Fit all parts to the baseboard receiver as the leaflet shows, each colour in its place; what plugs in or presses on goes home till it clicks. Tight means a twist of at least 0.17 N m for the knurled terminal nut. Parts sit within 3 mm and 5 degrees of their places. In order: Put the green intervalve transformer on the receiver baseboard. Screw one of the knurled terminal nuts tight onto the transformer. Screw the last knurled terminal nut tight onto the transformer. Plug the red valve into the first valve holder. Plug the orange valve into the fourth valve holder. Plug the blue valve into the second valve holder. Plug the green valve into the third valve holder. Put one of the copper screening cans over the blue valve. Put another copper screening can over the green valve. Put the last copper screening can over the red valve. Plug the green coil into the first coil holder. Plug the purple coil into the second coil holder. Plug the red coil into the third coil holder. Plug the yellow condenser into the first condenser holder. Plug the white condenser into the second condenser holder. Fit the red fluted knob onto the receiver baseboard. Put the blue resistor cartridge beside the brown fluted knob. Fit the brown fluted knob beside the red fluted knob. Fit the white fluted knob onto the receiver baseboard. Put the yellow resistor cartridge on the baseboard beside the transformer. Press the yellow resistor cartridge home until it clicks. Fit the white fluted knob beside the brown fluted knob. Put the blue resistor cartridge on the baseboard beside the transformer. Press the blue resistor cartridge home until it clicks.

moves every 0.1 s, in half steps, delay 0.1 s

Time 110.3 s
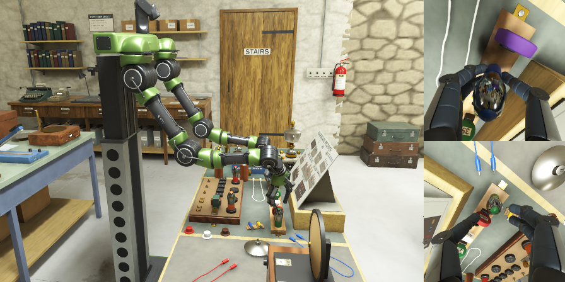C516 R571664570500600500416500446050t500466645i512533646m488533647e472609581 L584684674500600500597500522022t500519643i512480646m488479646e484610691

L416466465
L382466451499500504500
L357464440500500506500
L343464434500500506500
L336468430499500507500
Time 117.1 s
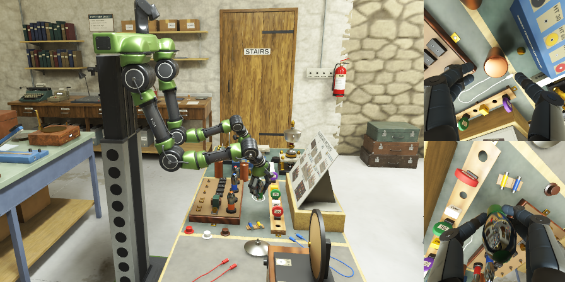C516 R551662593498600498416498446022t500482643i512521646m488520646e452620591 L545663710499600499574501568071t500545645i512457646m488456647e448624703

R390516617499500504500
R396536611499500504500
R407552599
R431562572t500525488i500475490
R455560545
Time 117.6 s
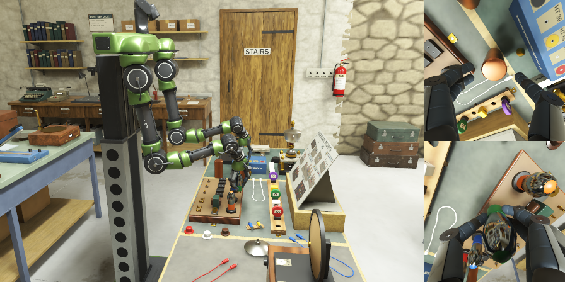C516 R529666617496600497416495446022t500482643i512521646m488520646e433624596 L545664710500600500574500568071t500545645i512457646m488456647e447624703

R476544521
hold
hold
hold
hold
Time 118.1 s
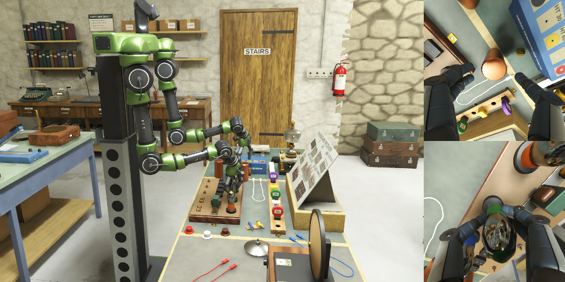C516 R524674623495600497416495446022t500482643i512521646m488520646e427624595 L545664710500600500574500568071t500545645i512457646m488456647e447624703

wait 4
R501510501
R503522503
R501530504
R500532503
R497526500
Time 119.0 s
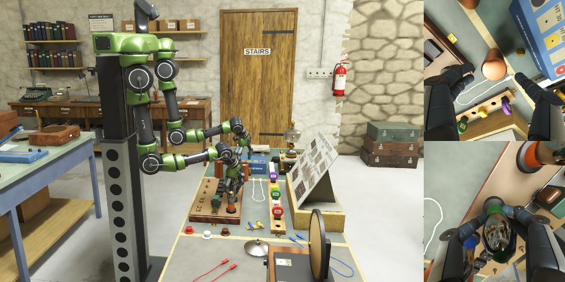C516 R524677623496600497416495446022t500482643i512521646m488520646e428624595 L545664710500600500574500568071t500545645i512457646m488456647e447624703

hold
hold
Rt500524489i500475489
hold
hold
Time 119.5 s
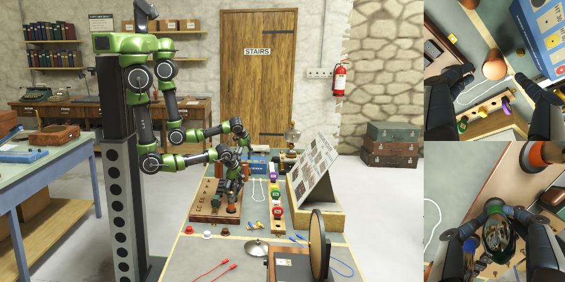C516 R525679623496600497416495446022t500482643i512521646m488520646e428624595 L545664710500600500574500568071t500545645i512457646m488456647e448624703

R496524499
R496536499
R497534500
Rt500526488i500476492m500476491
R496528499
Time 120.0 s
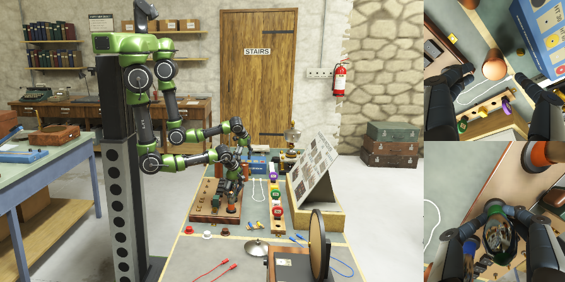C516 R525680623496600497416495446022t500482643i512521645m488521646e428624595 L545664710500600500574500568071t500545645i512457646m488456647e448624703

hold
hold
R494510500
R494496500
R496494499
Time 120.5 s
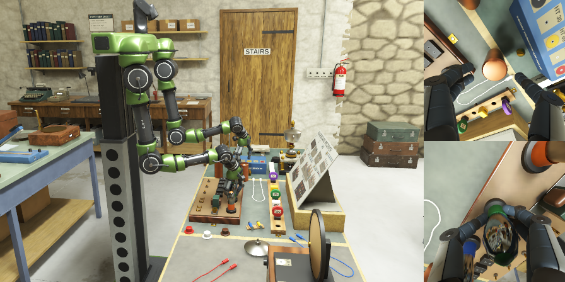C516 R525680623496600497416495446022t500483643i512522646m488521646e429624595 L545664710500600500574500568071t500545645i512457646m488456647e448624703

hold
hold
hold
hold
hold
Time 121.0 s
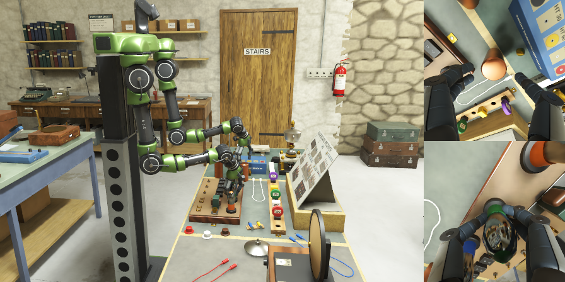C516 R525679623495600497416494446022t500482643i512521646m488520646e428625595 L545664710500600500574500568071t500545645i512457646m488456647e447624703

Rt500514494i500488496m500488496 L499516499
R497500500t500501500i500500501m500500501 L499532499t500495500i500504500m500504500
R497498500t500499500i500501500m500501500 L497544500i500505500m500505500
R497494500t500498500i500503500m500503500 L497544500t500495500i500505500
R497482500t500497499i500503499m500503499 L497544500i500502500m500502500
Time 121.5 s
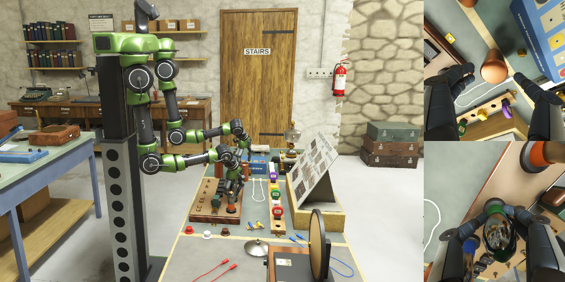C516 R524679623496600497416495446025t500480644i512523647m488522647e428624595 L545668710500600500574500568066t500542645i512459646m488459647e447624703

R497464500t500492500i500508499m500508499 L499542499t500492500i500506500m500506500
R497444500t500488501m500508500 L499530499i500507500m500507500
R497428500t500491502i500506500 L497518500t500498500i500501500m500502500
R499412499 Lt500492499i500506500m500506499
R499404499 L497504500t500484496i500512498m500512497
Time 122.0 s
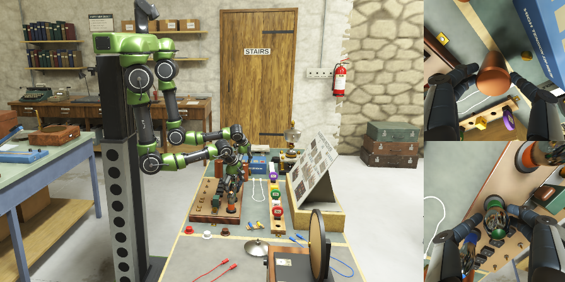C516 R524673623496600497416495446042t500471644i512530646m488529646e428624595 L545675710500600500574500568052t500535645i512465646m488465647e446624703

R500414489t500499500 L497500500t500479495i500516497m500516497
R501432476499504501500 L499494499t500482495m500516497
R507446445499510501500 L497476497t500481495i500516497m500517497
R511450415500518500500 L499448496
R516454390500522500500 L496408487501504499500
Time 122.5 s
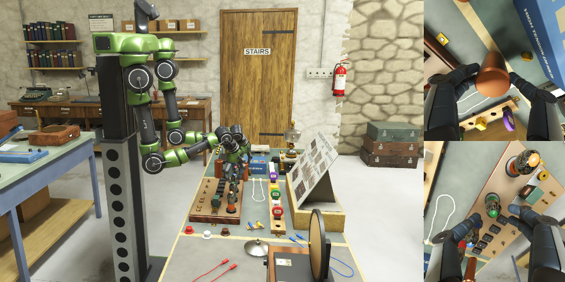C516 R525656620495600497415494448047t500467645i512531646m488531647e431624596 L545675710500600500574500568048t500532645i512467646m488466646e446624703

R516460381500524500500 L491376477500510500500
R514478395500518500500 L484356456500516500500
R510498419 L480352435500518500500
R504506453 L473362411500520503500
R500506477 L466378390500522503500
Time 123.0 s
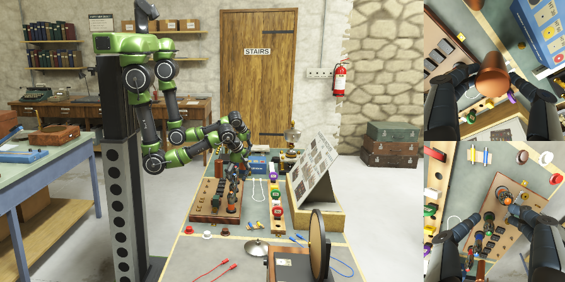C516 R528649599495600499409495460047t500467645i512531646m488531647e434624594 L544652704500600500578500562048t500532645i512467646m488466646e448624702

R499502493 L460402370499524501500
L455422357499524501500
L453446346499524501500
L451466342499522501500
L451494342499520501500
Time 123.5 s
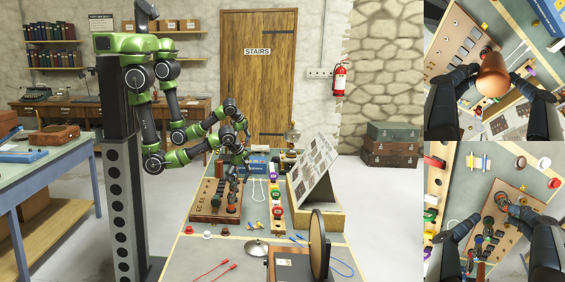C516 R528650596495600498409495460047t500467645i512531646m488531647e434624593 L536632679500600500587500549048t500532645i512467646m488466646e453623697

L454518353499516501500
L464538386499512501500
L474548424
L486538460
hold
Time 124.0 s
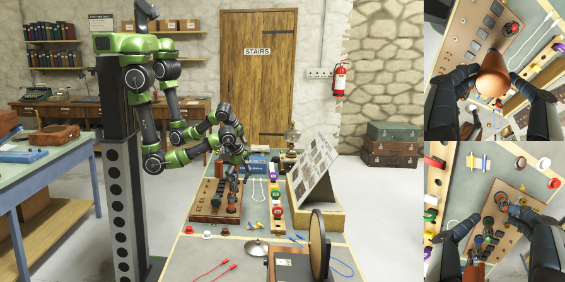C516 R528650595495600498409495460047t500467645i512531646m488531647e434624593 L528635652499600500592501539048t500532645i512467646m488466646e453622690

hold
hold
hold
hold
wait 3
L499520504
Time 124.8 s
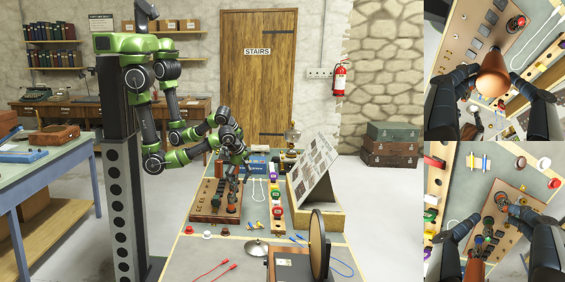C516 R528650596495600498409495460047t500467645i512531646m488531647e434624593 L527638649499600500592501539048t500532645i512467646m488466646e452622691

L501542507
L501570507
L499586504
L497594503
L496592501
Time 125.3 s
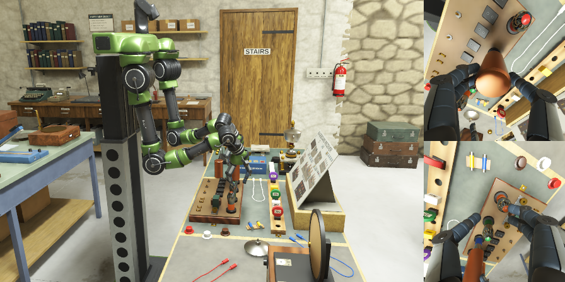C516 R528650596495600498409495460047t500467645i512531646m488531647e434624593 L528649650499600500592501539048t500532645i512467646m488466646e449623693

L497576500
L499558501499500499500
L499546501
L499540501
L497526500
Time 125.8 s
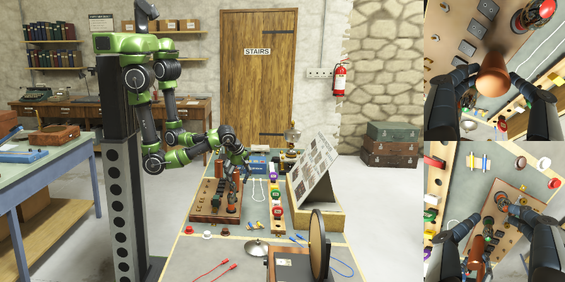C516 R528650596495600498409495460047t500467645i512531646m488531647e434624593 L528664650499600500592501539048t500532645i512467646m488466646e445624696

hold
hold
hold
R490486476500502500500t500491500i500509500m500509500 L499502501t500491499i500508499m500509499
R480470449500504500500t500488500i500513500m500513500 L499504501t500501500i500501500m500501500
R466454412501510499500 L499502501t500502500i500499500m500499500
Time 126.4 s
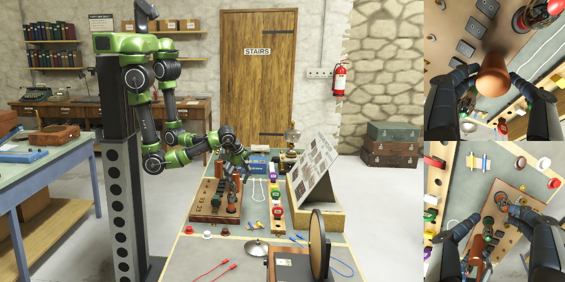C516 R528650596495600498409495460047t500467645i512531646m488531647e434624593 L528666650499600499592501539048t500532645i512467646m488466646e445624697

R454446387500514497500 L499498501t500503500i500497500m500497500
R447444369501518496500 L499478501t500503500i500496500m500496500
R443442362501520496500 L499454501t500505500i500495500m500495500
R441444357501520496500 L497440500m500497500
R443446356500520497500 L494438503t500505501i500497500m500498500
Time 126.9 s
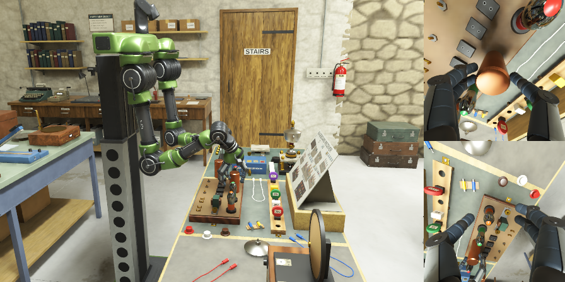C516 R520640573497600500405497469071t500456645i512544646m488543647e432624591 L528664650499600499592501539056t500536645i512463646m488462647e445624696

R444452357500520497500 L477446509500506500500t500507501i500494500m500495500
R446458365499516496500 L455454517500512500500
R453474386499512499500 L420466530500526500500
R463488413 L388474542500538500500
R474498449 L366486550501548499500
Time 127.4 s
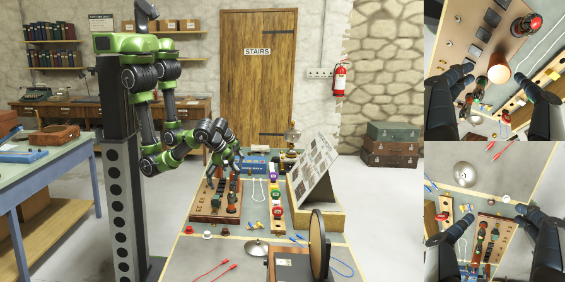C516 R510631546500600501402500481071t500456645i512544646m488544647e435623584 L524654652499600499594501535070t500544646i512457647m488457647e442624699

R487498476 L356494554501554499500
L359504554501552499500
L367512552500546500500
L391520542500532500500
L421526532500518500500
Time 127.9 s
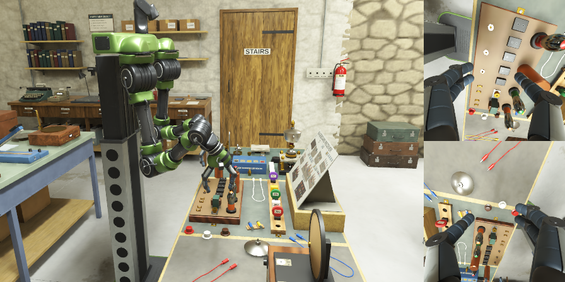C516 R506630537500600501402500483071t500456645i512544646m488544647e435623582 L497652662501600500600499502071t500545646i512456646m488456647e418621722

R499500501 L453520519
L477512509
L492504503
hold
hold
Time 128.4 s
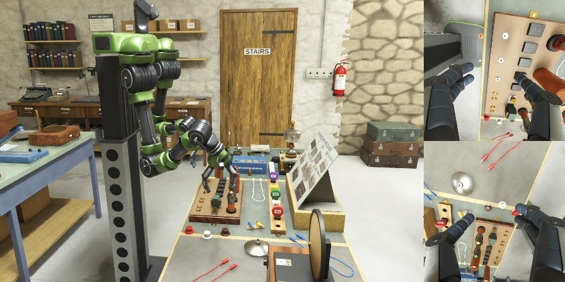C516 R506630537500600500402500483071t500456645i512544646m488544647e435623582 L484656667501600500600499491071t500545646i512456646m488456647e411616733

hold
B498498500
B492490500
B484479500
B476469501
B470460501
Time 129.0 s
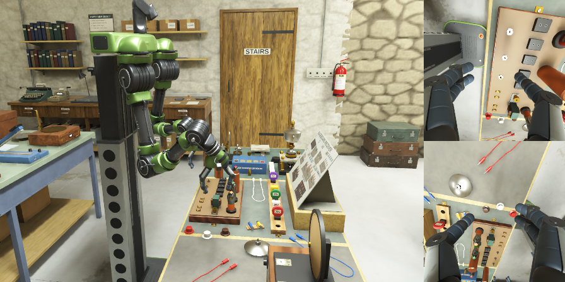C516 R502630534499600500402499483071t500456645i512544646m488544647e432623578 L480656663500600500600500491071t500545646i512456646m488456647e408616730

B465454500
B462450500
B461450501
B462451501
B466456500
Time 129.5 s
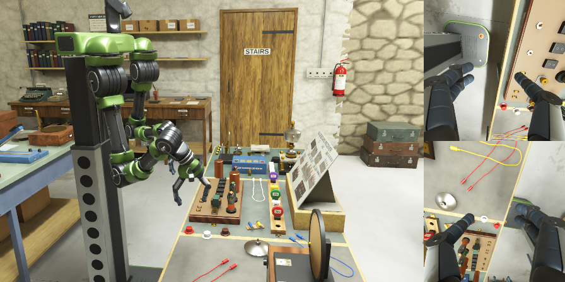C516 R479630510500600500402500482071t500456645i512544646m488544647e411623557 L456656639501600500600499491071t500545646i512456646m488456647e386616708

B471462500
B477471500
B485481501
B494491500
B499496501
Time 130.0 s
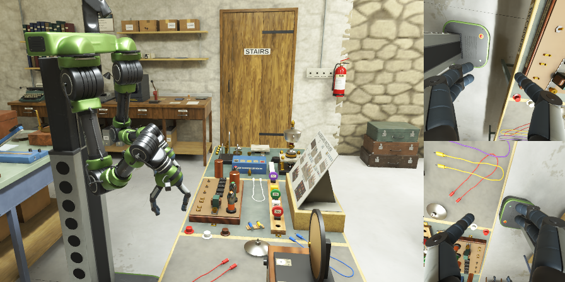C516 R464630495500600501402500482071t500456645i512544646m488544647e394623541 L441655625501600501600499491071t500545646i512456646m488456647e370616692

B500493503
B500487507
B500480509
B500473511
B500467513
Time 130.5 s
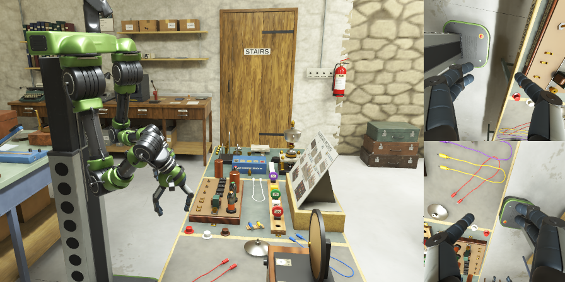C516 R467630493499600500402499480071t500456645i512544646m488544647e395623536 L442656621500600500600500493071t500545646i512456646m488456647e368616686

B500462516
B500458519
B500454521
B501450523
B501445524
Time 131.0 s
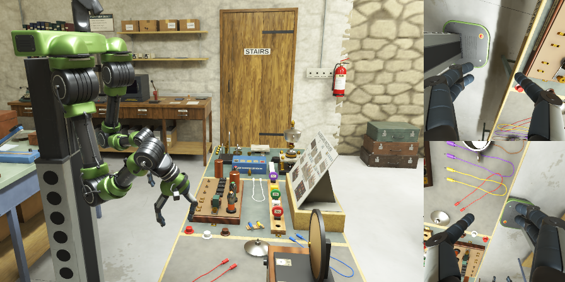C516 R471630479500600500403500475071t500456645i512544646m488544647e397623517 L438656606500600500600500499071t500545646i512456646m488456647e361616666

B501441526
B501438527
B501435528
B501433529
B501431530
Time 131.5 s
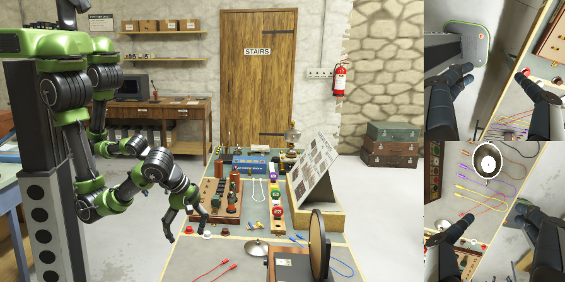C516 R481630456500600500407500464071t500456645i512544646m488544647e403623489 L436656578501600500600499510071t500545646i512456646m488456647e353616634

B502430531
B502430531
B502430531
B501430531
B501431530
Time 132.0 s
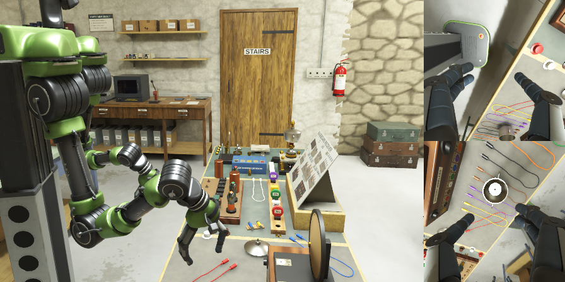C516 R496630433500600500411500454071t500456645i512544646m488544647e414623457 L436656549500600500598499521071t500545646i512456646m488456647e347616595

B501433529
B501435529
B501437528
B501440526
B501444524
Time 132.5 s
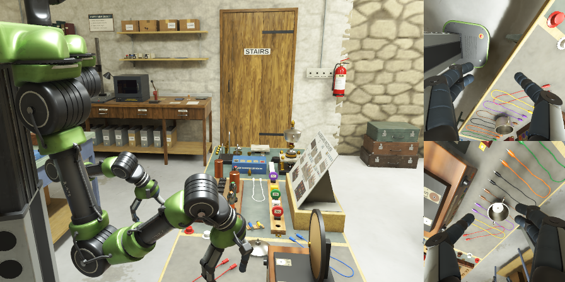C516 R511630412500600500417500445071t500456645i512544646m488544647e427623428 L439656522500600501595499531071t500545646i512456646m488456647e346616558

B501448523
B501452521
B500457519
B500462517
B500468515
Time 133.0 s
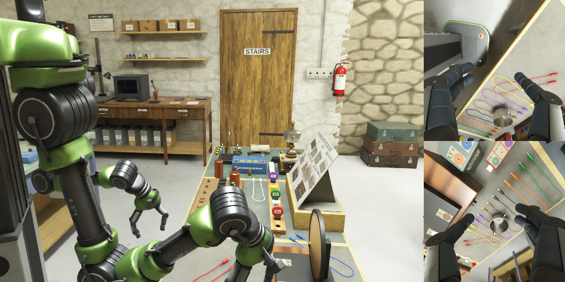C516 R524631398499600500421500438071t500456645i512544646m488544647e440623406 L444656502500600501592500539071t500545646i512456646m488456647e348616529

B500473512
B500479509
B500484507
B500490504
hold
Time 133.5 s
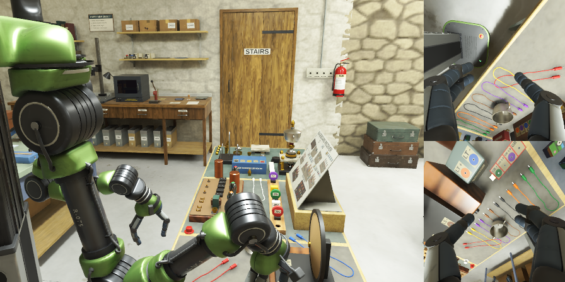C516 R530631393499600500424500436071t500456645i512544646m488544647e446623396 L446656493500600501591499542071t500545646i512456646m488456647e350616515

hold
hold
hold
hold
hold
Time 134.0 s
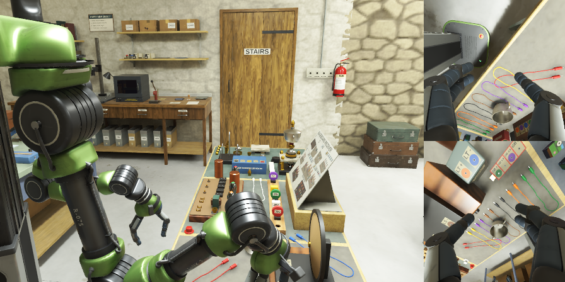C516 R530630393500600500424500435071t500456645i512544646m488544647e447623396 L446656493500600500591499542071t500545646i512456646m488456647e350616514

R528508491500498500500
R561518487500496500500
R605534480500492500500
R633548474500488500500
R650560471500484497500
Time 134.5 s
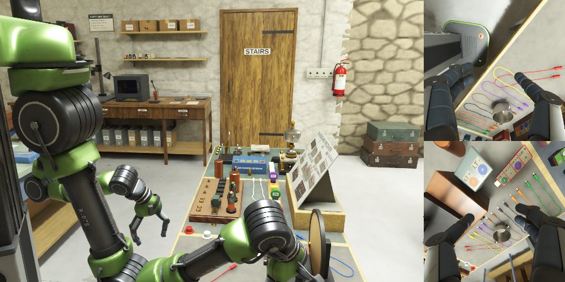C516 R538633391499600500425499434071t500456645i512544646m488544647e453621394 L446656493500600500591499542071t500545646i512456646m488456647e350616514

R654568470500480497500
R653574471500480497500
R648578470500480497500
R637582472500482497500
R623582475500486497500
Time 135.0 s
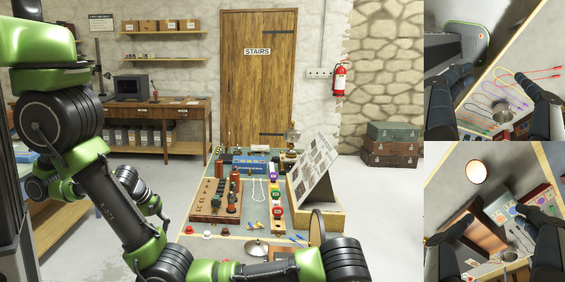C516 R572649384499600500435499424071t500456645i512544646m488544647e476611389 L446656493500600501591499542071t500545646i512456646m488456647e350616514

R593578483500490497500
R562570488
R531548494
hold
hold
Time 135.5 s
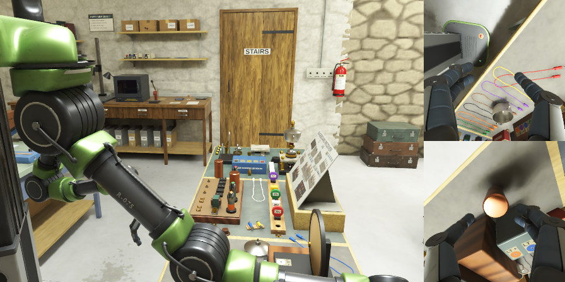C516 R589664381499600500440500420071t500456645i512544646m488544647e494597385 L446656493500600501591499542071t500545646i512456646m488456647e350616514

hold
R497498500
hold
R500506497 L497488500
R500522494 L494468500
R500534492t500505500i500495500m500495500 L492452500
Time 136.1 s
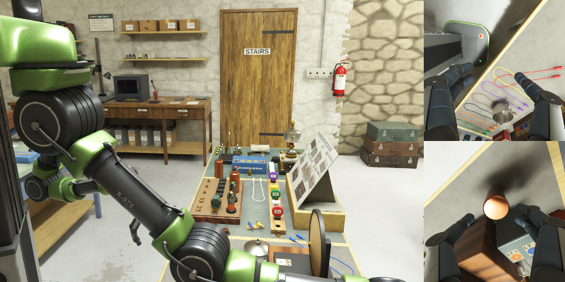C516 R589664381500600500440500420071t500456645i512544646m488544647e495597385 L446655493500600501591500542071t500545646i512456646m488456647e350616514

R499542493 L490444501
R499542496t500505500i500495500m500495500 L490452501499500501500
R497542500i500498500m500498500
R496536501t500508500i500494500m500494500
R499522501i500493500m500493500
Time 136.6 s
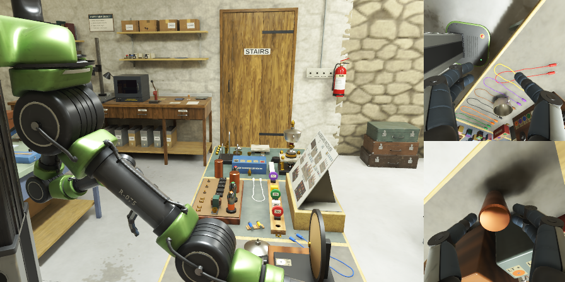C516 R589672379499600500440500420062t500460645i512540646m488539647e498593384 L445647493500600500591500542071t500545646i512456646m488456647e351617514

Rt500502500i500498500m500498500
R497502500t500508498i500494499m500493499
Rt500515496i500489498m500488498
Rt500519495i500486497m500485497
R499484501t500517496
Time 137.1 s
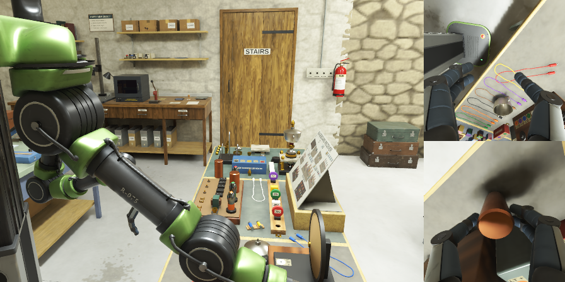C516 R589676379500600500440500420050t500467644i512534646m488534646e499591383 L445646493500600500591500542071t500545646i512456646m488456647e352617514

R499462501t500518496i500484498m500483497
R499424501499498499500
R496384501i500484497
R496352501500496500500
R493334501500494500500
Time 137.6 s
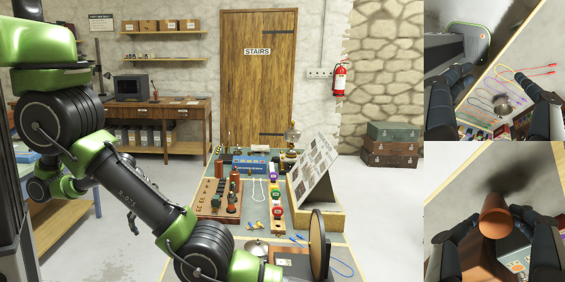C516 R590667379500600500440500420048t500468644i512533647m488533646e496595384 L445646493500600500591500542071t500545646i512456646m488456647e352617514

R493326501500492500500
R492324503500490500500
R492322506500490500500
R487322510500490500500
R482322513500490500500
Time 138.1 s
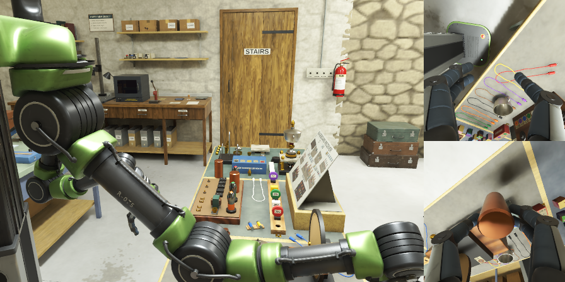C516 R589632380501600500444500417048t500468644i512533646m488533647e496595384 L445646493500600500591500542071t500545646i512456646m488456647e352617514

R473324519501490501500
R462328527501490499500
R448334538503492494500
R428348553508496486500
R410366565515500476500
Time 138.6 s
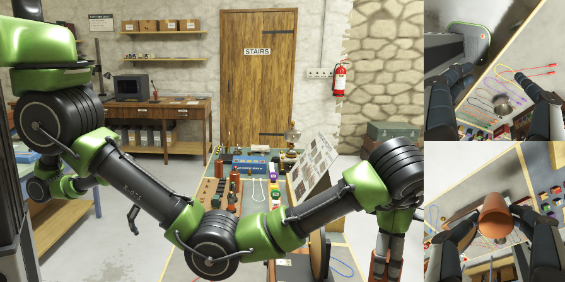C516 R583597384503600500450502413048t500468644i512533646m488533647e502588384 L445646493500600500591500542071t500545646i512456646m488456647e352617514

R389390578521502470500
R375416590525500472500
R365442597525494477500
R361466604524490484500
R361490604520486491500
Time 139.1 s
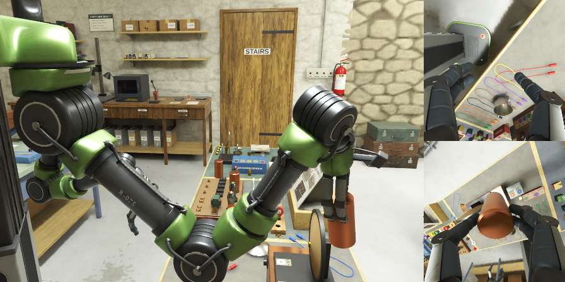C516 R562575400521597513452522415048t500468644i512533646m488533647e495597386 L445646493500600500591500542071t500545646i512456646m488456647e352617514

R362514605516486496500
R368542600510484501500
R377572593500486506500
R399604577490486510500
R424632560480486514500
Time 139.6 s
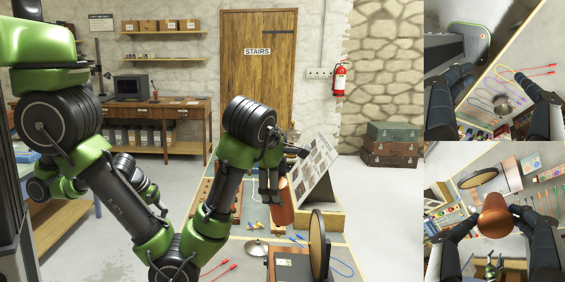C516 R535579420523594524461531413048t500468644i512533646m488533647e479610395 L445646493500600500591500542071t500545646i512456646m488456647e352617514

R452652540473486519500
R473660524468484521500
R489648511469482523500
R494622506475484520500
R496584501485488516500
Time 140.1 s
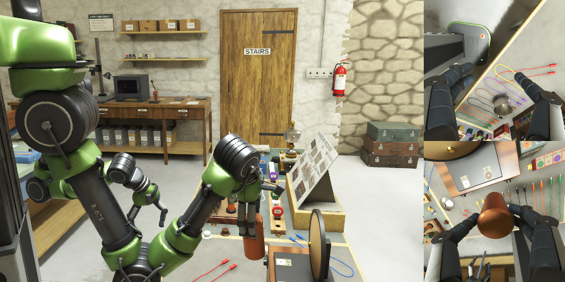C516 R525609429509599508468510406048t500468644i512533646m488533647e458620402 L445646493500600500591500542071t500545646i512456646m488456647e352617513

R497546500492494509500
hold
hold
hold
hold
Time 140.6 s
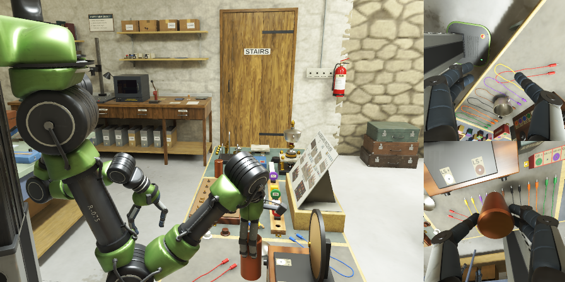C516 R525620429502600501473501404048t500468644i512533646m488533647e454621403 L445646493500600500591500542071t500545646i512456646m488456647e352617514

B500503498
B500509495
B499516491
B499522487
B499528483
B499534479
